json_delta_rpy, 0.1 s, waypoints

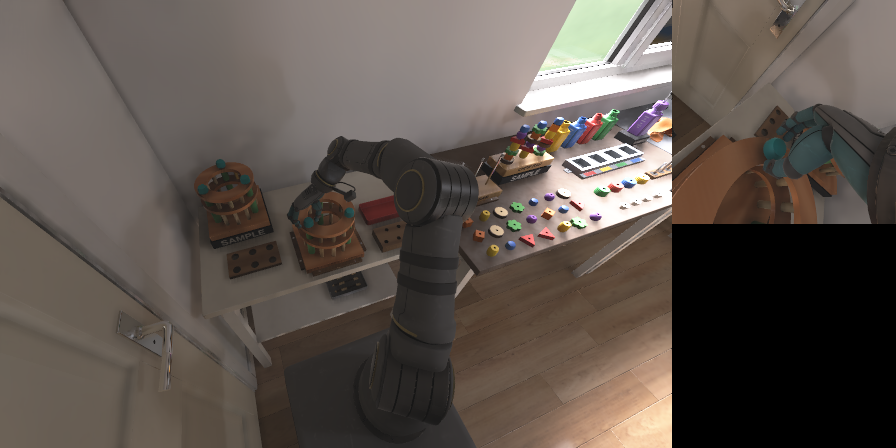R 503 38 171, 1 0 -100, 2 100 0, 38, tips 12 14 104, 20 65 106, 5 65 105. Base. Camera 12 132 742, 61 -22 -76, -34 -94 0

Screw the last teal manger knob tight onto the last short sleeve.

{"arm": {"position": {"x": -0.5, "y": -1.8, "z": -1.8}, "rotation": {"roll": -0.2, "pitch": 0.6, "yaw": 47.0}, "grip": 0.48, "thumb": {"thumb_x": -0.1, "thumb_y": -0.2, "thumb_z": 0.0}, "index": {"index_x": -0.1, "index_y": 0.5, "index_z": -0.1}, "middle": {"middle_x": 0.0, "middle_y": 0.0, "middle_z": -0.1}}, "base": {"forward": -0.4, "left": 0.0, "turn_left": 0.0}}
